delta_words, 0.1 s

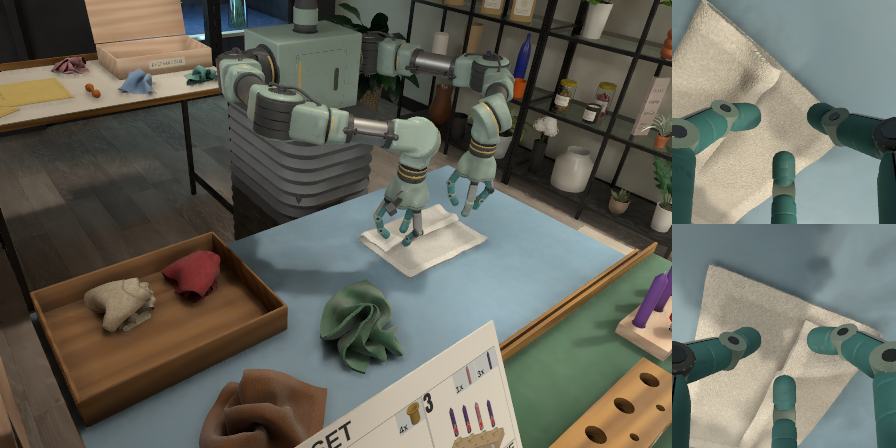R 179 642 962, -4 100 5, -51 -6 86, 38, tips 0 -27 146, 23 14 146, -23 14 146. L 360 641 1102, -4 100 5, 95 2 31, 38, tips 0 27 146, 23 -14 146, -23 -14 146. Base. Camera 712, 3 54 84, 100 -6 0

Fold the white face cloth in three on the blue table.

R right 7 down 5 near 10 tipnear 1 cw 10 open 2t500499501i501500501m499500501 L right 8 down 6 near 10 tipnear 1 cw 2 tipright 1 open 2t500501500i501499500m499499500 B500500500
